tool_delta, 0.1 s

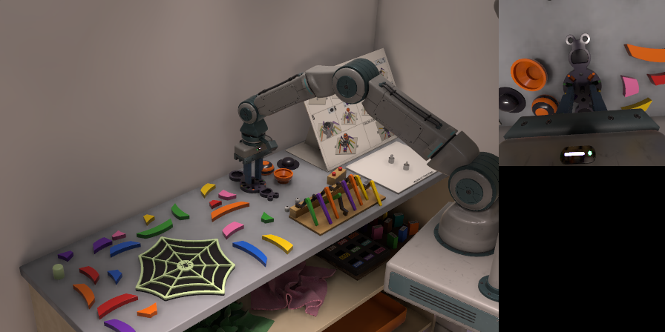R 13 1076 1811, 0 100 0, -74 0 -67, 30. Base. Camera 1108, 0 50 87, 100 0 0

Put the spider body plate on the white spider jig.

R500500506500500500500
